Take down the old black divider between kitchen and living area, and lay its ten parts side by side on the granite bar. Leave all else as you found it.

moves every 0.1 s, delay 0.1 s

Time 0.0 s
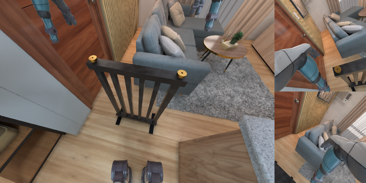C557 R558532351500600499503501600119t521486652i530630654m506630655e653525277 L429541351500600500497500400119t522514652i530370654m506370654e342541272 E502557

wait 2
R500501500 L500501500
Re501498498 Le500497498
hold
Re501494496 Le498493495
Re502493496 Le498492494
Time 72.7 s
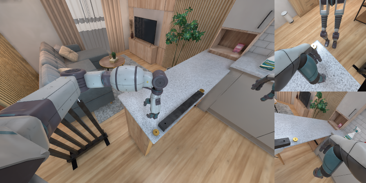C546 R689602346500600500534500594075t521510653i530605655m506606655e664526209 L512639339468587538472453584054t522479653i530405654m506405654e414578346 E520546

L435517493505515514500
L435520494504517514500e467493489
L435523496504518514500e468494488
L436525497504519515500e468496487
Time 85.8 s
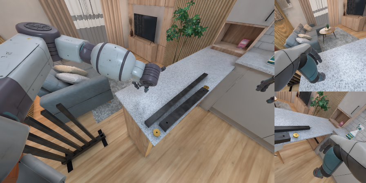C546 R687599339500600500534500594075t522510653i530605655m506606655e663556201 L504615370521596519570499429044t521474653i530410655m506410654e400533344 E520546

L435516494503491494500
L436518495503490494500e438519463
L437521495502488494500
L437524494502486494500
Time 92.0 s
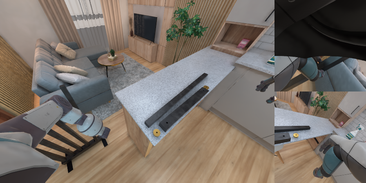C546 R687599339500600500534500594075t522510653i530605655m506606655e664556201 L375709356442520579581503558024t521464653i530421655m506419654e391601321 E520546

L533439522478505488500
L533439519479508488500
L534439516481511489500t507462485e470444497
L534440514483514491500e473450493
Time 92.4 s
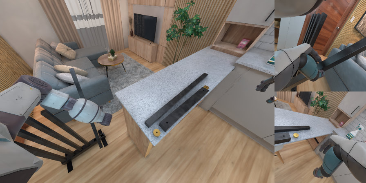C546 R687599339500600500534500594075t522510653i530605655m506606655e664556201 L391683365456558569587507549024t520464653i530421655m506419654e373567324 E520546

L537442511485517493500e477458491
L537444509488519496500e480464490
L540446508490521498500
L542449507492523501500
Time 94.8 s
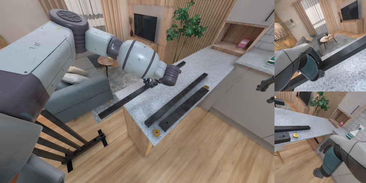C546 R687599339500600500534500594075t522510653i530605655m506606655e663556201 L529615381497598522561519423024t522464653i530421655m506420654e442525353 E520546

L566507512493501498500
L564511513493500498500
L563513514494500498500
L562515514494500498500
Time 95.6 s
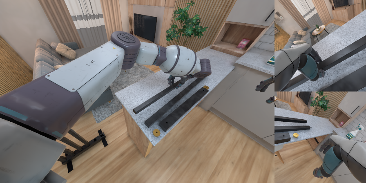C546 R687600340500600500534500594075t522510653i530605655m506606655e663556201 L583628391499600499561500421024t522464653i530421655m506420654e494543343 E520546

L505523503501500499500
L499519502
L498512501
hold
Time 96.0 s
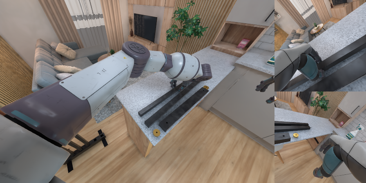C546 R687600340500600500534500594075t522510653i530605655m506606655e663557201 L586636392499600499561499421024t522464653i530421654m506420654e497548342 E520546

hold
hold
L498506501t504470489i500520493m500508497
Lt501490497i500507498m500503499
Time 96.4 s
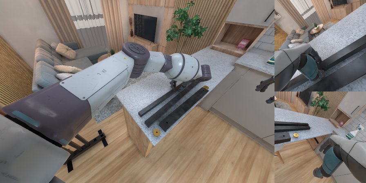C546 R687600340500600500534500594075t522510653i530605655m506606655e664557201 L586636392500600500561500421024t522464653i530421654m506420654e497548342 E520546

Lt500501500i500499500m500499500
hold
L499505501i500499500m500499500
Lt500499500i500499500m500499500
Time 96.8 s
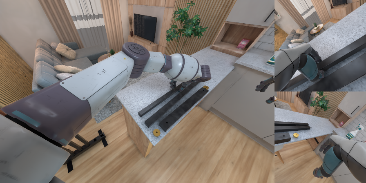C546 R687600340500600500534500594075t522510653i530605655m506606655e664557201 L586637392500600500561500421027t522467653i530420654m506419654e497548342 E520546

Lt500502500i500496500m500497500
Lt500505499i500494500m500494500
Lt500505500i500493501
Lt500506500i500493501m500497501
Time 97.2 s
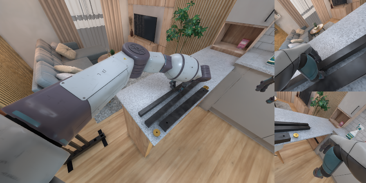C546 R687600340500600500534500594075t522510653i530605655m506606655e664557201 L586637392500600499561500421033t521469653i530417654m506413654e497548342 E520546

L499500501i500493501m500500501
L499492501i500493501
L498481500t500506500i500493500m500499500
L491472497i500498500m500497500
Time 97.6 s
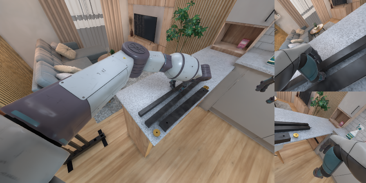C546 R687600340500600500534500594075t522510653i530605655m506606655e663556201 L586633392500600499561500421042t521473653i530409655m506413655e496546342 E520546

L482470493t500502501
L465473487t500500501i500502500
L450476483t500499500
L439481480500498500500
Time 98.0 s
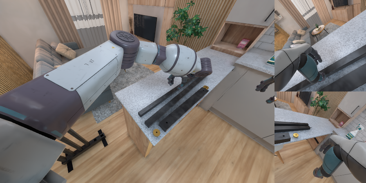C546 R687600340500600500534500594075t522510653i530605655m506606655e663557201 L576623388500600500561500421046t521475654i530409655m506410655e487539346 E520546

L436485479499497500500
L435489479499496500500
L435491479499494499500
L435494480500493499500
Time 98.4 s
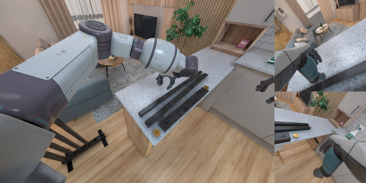C546 R687600340500600500534500594075t522510653i530605655m506606655e664556201 L550617380502600501564500424045t521475653i530410655m506410655e461532353 E520546

L434497481500492499500
L433500482500491500500e446482496
L433502483500491500500e448478493
L434504483500490499500e446489491
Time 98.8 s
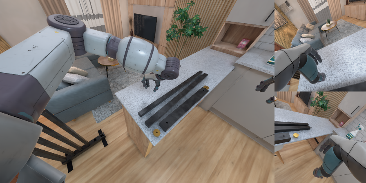C546 R687599340500600500534500594075t522510653i530605655m506606655e664557201 L524615372505600504573499431045t521475653i530410655m506410655e436528353 E520546

L433509483500488499500e443503489
L433511485500487499500e443507486
Re500499500 L434512486501487499500e445507484
L434518485501486500500e446513482
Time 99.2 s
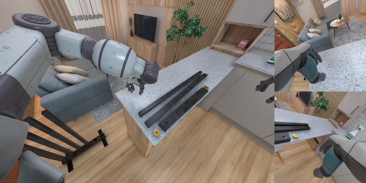C546 R687600340500600500534500594075t522510653i530605655m506606655e664557201 L497620366507600506583497444045t521475653i530410655m506410655e413527349 E520546

Re500504500 L436520485502485500500e449515481
L438519488503484500500e452513478
L438527486502484501500e455517478
L441526489503483501500e459516477
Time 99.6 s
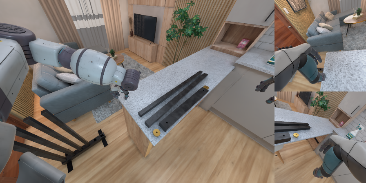C546 R687599340500600500534500594075t522510653i530605655m506606655e663557201 L467628360506599512594498466045t521475653i530410655m506410655e386533338 E520546

L443529489503483501500e463522476
L445531490504482502500
L445535490505482503500
L447537490506481503500
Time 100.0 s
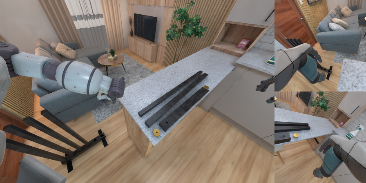C546 R687599339500600500534500594075t522510653i530605655m506606655e664557201 L446639356502598517599500487045t521475653i530410655m506410655e374539330 E520546

L449540490507481504500
L450542490507481505500e488518488
L451544489508481506500e493517492
L453545489509482506500e497518495
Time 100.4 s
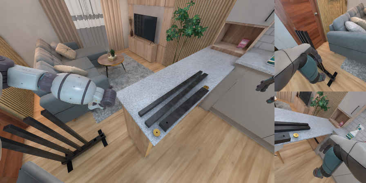C546 R687599339500600500534500594075t522510653i530605655m506606655e664557201 L424656352491596526599506515045t521475653i530410655m506410655e366547323 E520546

L455547489510483507500
L457548488510484508500
L459549487511484509500
L460551485513485509500e514530505
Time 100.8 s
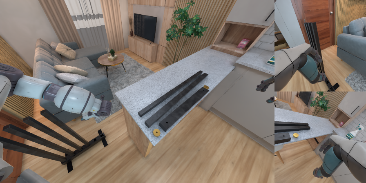C546 R687599339500600500534500594075t522510653i530605655m506606655e663556201 L402678347471589536590512542045t521475653i530410655m506410655e366559322 E520546

L462552484514487509500
L462552482515489510500
L463552480515491510500
L463552478516492510500
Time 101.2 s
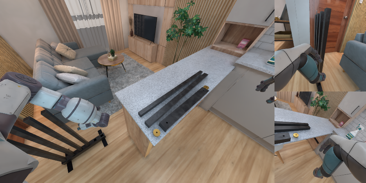C546 R687599339500600500534500594075t522510653i530605655m506606655e663557201 L387697342454576546580513558045t521475653i530410655m506410655e372570323 E520546

L463552476517494510500e522548495
L463551472518495510500e523550491
L464548469519496510500e522551485
L463544468518498508500
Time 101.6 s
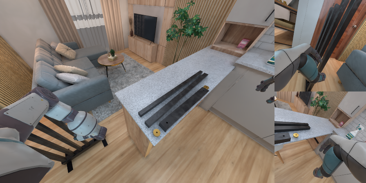C546 R687599339500600500534500594075t522510653i530605655m506606655e663556201 L368720330439551560573507568045t521475653i530410655m506410655e383596318 E520546

L464539470516499507500
L469529479511499504500
L477520490506499502500
L487510498
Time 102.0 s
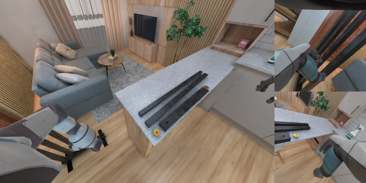C546 R687599339500600500534500594075t522510653i530605655m506606655e664557201 L356731322435535567572500570045t521475653i530410655m506410655e387609311 E520546

L496504499500500500500
hold
hold
L494505507505502504500
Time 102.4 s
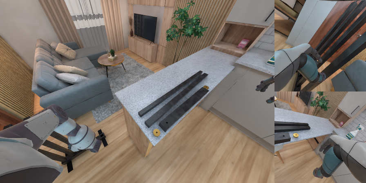C546 R687599339500600500534500594075t522510653i530605655m506606655e663557201 L354733322435534567572500570045t521475653i530410655m506410655e388612310 E520546

L489510514510505508500
L486512517513507511500
L485510519514508512500
L486508517513507511500
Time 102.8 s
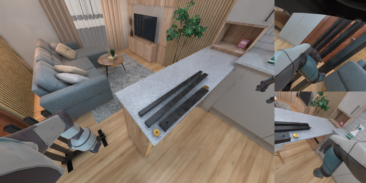C546 R687599339500600500534500594075t522510653i530605655m506606655e663557201 L349736328437516576577499564045t521475653i530410655m506410655e394620306 E520546

L489506514510505509500t500499500i500502500m500502500
L494503508506503505500t500496500i500505500m500505500
Li500505500m500505500
Lt500496500i500505500m500506500
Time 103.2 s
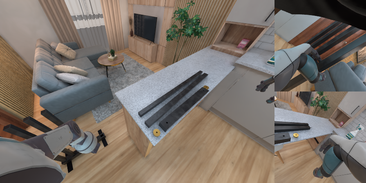C546 R687599340500600500534500594075t522510653i530605655m506606655e663557201 L346737333441500581581500559038t522472653i530414655m506414655e403632296 E520546

Lt500496500i500506500m500506500
Li500505500m500506500
Lt500496500i500506500m500506500
Lt500496500i500506500m500506500
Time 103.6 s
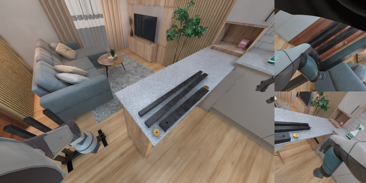C546 R687599339500600500534500594075t522510653i530605655m506606655e663557201 L346737333441500581581500559029t522469653i530419655m506419655e403632296 E520546

Lt500501500i500506500m500501499
Lt500493498i500504498m500503498
Lt502477494i500512495m500507496
Lt504463488i499520492m500512496
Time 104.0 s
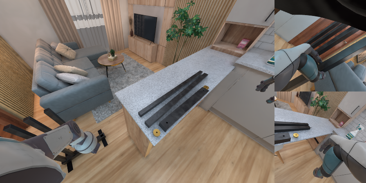C546 R687599339500600500534500594075t522510653i530605655m506606655e663557201 L346737333441500581581500559026t522468653i530423654m506422654e403632297 E520546

Lt504461486i499523491m500513495
Li499524491m500514495
Li500525490
Lm501515494
hold
L500499500
L500489500
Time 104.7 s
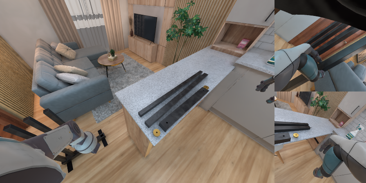C546 R687599339500600500534500594075t522510653i530605655m506606655e663557201 L346737333441500581581500559024t522466653i531423654m506422654e403632297 E520546

L500478500
L499468501
L501464502500500500500
L511460510498500499500
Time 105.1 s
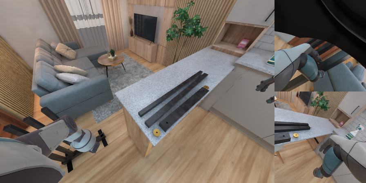C546 R687599339500600500534500594075t522510653i530605655m506606655e664557201 L346730333441501581581500559024t522466653i531423654m506422654e397624303 E520546

L524457518494501497500e481454533
L535453525488501493500
L539450527483502490500
L541448527480503487500e459433515
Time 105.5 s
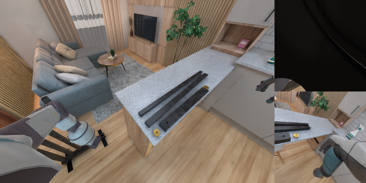C546 R687599339500600500534500594075t522510653i530605655m506606655e664557201 L357711340442517580581501558024t521466653i531423654m506422655e384597319 E520546

L541447526479504486500e456434504
L540445524479507485500t505462485e459434499
L540444524480509485500
L540445521481512487500
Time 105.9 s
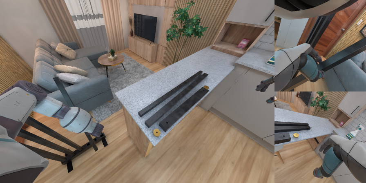C546 R687599339500600500534500594075t522510653i530605655m506606655e664556201 L373694349452548574584501554024t521466653i531423654m506422655e371576320 E520546

L541445520483514489500e464458476
L541447518485517491500
L541447517487519494500
L543449517489522498500
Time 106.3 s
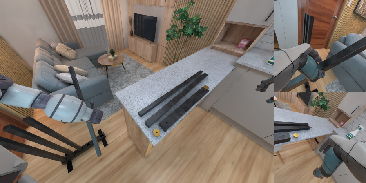C546 R687599339500600500534500594075t522510653i530605655m506606655e664557201 L393671357478574563594498534024t522466653i531423654m506422655e355554310 E520546

L545451516491524501500
L547454515493525504500
L550455515495526506500e507486509
L551458514496526509500
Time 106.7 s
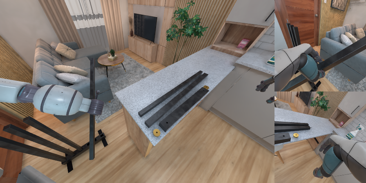C546 R687599339500600500534500594075t522510653i530605655m506606655e663557201 L412651363497583556600503501024t522466653i531423654m506422655e353548310 E520546

L553460515496526511500
L555464514495524512500
L558466515495523513500e531485533
L560469515495521513500e540482538
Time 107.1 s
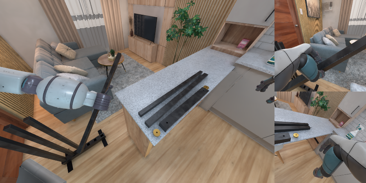C546 R687599339500600500534500594075t522510653i530605655m506606655e664557201 L432637368502586551594516469024t522466653i531423654m506422655e360544317 E520546

L561471515495518512500e544482538
L562474515494516511500e552477538
L563477515494514509500e555474536
L564480516493511508500e559478533
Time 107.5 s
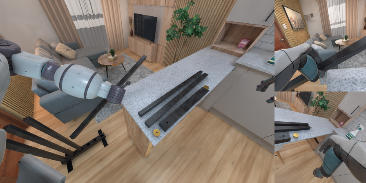C546 R687599339500600500534500594075t522510653i530605655m506606655e663556201 L457626374499590543578528444024t522466653i531423654m506422655e378536333 E520546

L564484516492509507500e557483528
L565486517492507505500e560485525
Re500502499 L565489516492506504500
L566491516492505503500e557494517
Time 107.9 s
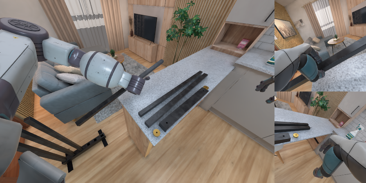C546 R687599339500600500534500594075t522510653i530605655m506606655e664557201 L487619381494594532565528430024t522466653i531423654m506422655e410527347 E520546

L567488519493504501500e555497514
Re500502500 L565498517492502500500e555504512
L564501517491502499500e554506509
L566496520493501497500e554501505
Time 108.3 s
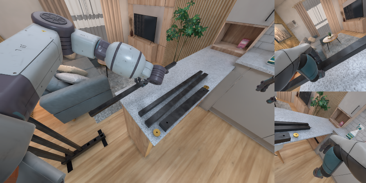C546 R687599339500600500534500594075t522510653i530605655m506606655e663556201 L515617388492597521562521424024t522466653i531423654m506422655e433526352 E520546

L564506517492501498500
L565505518493501497500
L564509518494501497500
L563511519495500497500
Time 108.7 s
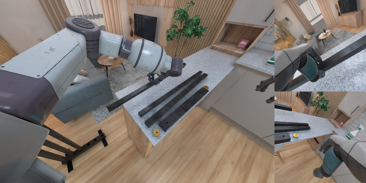C546 R687600340500600500534500594075t522510653i530605655m506606655e663557201 L542619395495599509561510422024t522466653i531423654m506422655e458532353 E520546

L562513519495500497500e556525492
L559516518495500496500e555530490
L552519517497500497500e551526486
L536522512499500498500
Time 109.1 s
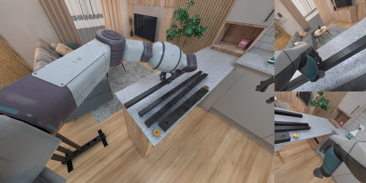C546 R687599339500600500534500594075t522510653i530605655m506606655e663557201 L565624401498600501562502421024t522466653i531423654m506422655e476540350 E520546

L520523507
L506525503
L500521502
L498512501501500499500
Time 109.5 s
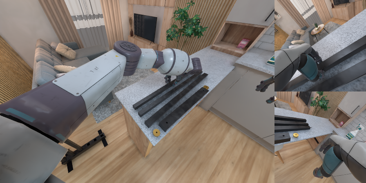C546 R687600339500600500534500594075t522510653i530605655m506606655e663557201 L576633405499600499562500421024t522466653i531423654m506422655e489548345 E520546

L498505500
hold
hold
L499504500t503470490i498519493m500510496
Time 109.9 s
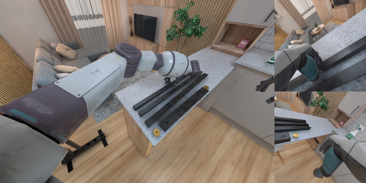C546 R687599340500600500534500594075t522510653i530605655m506606655e663557201 L576636405500600500562500421024t522466653i531423654m506422654e489549345 E520546

Lt501490498i499506498m500504499
Lt500501500i501500500m500499500
Li501499500
Lm500499500
Lt500500499i500499500m500499500
Lt500502500i500497500m500497500
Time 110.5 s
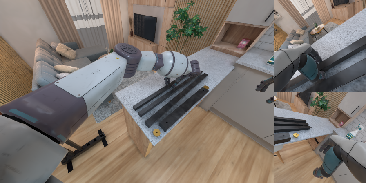C546 R687599340500600500534500594075t522510653i530605655m506606655e663557201 L576636405500600500562500421028t522469653i531421654m506420655e489550345 E520546

L499501500t500505500i500493500m500493500
Lt500504500i499491500
Lt500501500i499492500m500496500
L500499500t500498500i498494500
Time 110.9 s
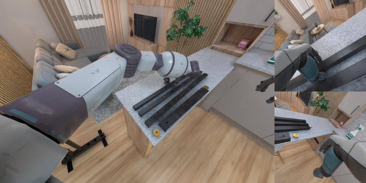C546 R687599340500600500534500594075t522510653i530605655m506606655e663557201 L576637405500600500562500421038t522473653i531415654m506414655e489550345 E520546

L500490500i499496500
L499479500t499501500i499496500m500497500
L493472497t499503500i500498500m500496500
L483472492i501500500
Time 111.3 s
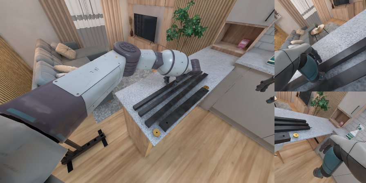C546 R687599339500600500534500594075t522510653i530605655m506606655e663557201 L576633405500600500562500421039t522471653i529410654m506413655e488547345 E520546

L465476486
L450481481500498499500
L440486477500496499500
L438489476500495499500
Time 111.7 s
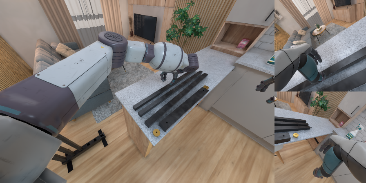C546 R687599339500600500534500594075t522510653i530605655m506606655e663557201 L560622398501600501563500422044t521474653i530410654m506410655e465538352 E520546

L437492476500494499500
L436494476500493499500
L436497477501493499500
L436499477501492499500
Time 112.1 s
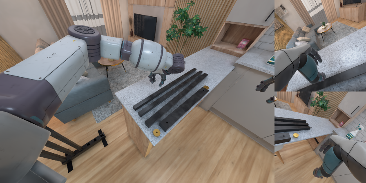C546 R687599339500600500534500594075t522510653i530605655m506606655e663557201 L538619390504600503568500427044t521474653i530410654m506410655e445535354 E520546

L436501477501491499500
L435503478501490499500
L436506478501490499500
L436507479501489499500
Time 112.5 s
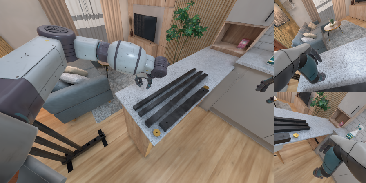C546 R687599340500600500534500594075t522510653i530605655m506606655e663557201 L511618381506600507576500436044t521474653i530410654m506410655e420535351 E520546

L436509479501488498500e445504481
L436511480501488498500e446504478
L436514480502487499500
L437515480502485500500
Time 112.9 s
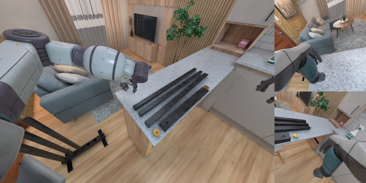C546 R687599339500600500534500594075t522510653i530605655m506606655e663557201 L482622371509599512587498450044t521474653i530410654m506410655e391537340 E520546

L438518480502484500500
L439519481503484500500
L440522481504484500500e459509470
L441524482504483500500e464508470
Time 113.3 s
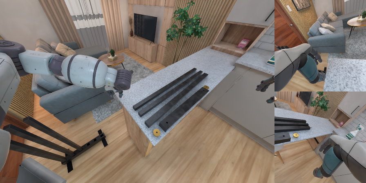C546 R687599339500600500534500594075t522510653i530605655m506606655e663557201 L459628364507598517595499468044t521474653i530410654m506410655e376541331 E520546

L442527482504482501500
L443529482504481502500
L445531482504481502500
L446532483505480503500
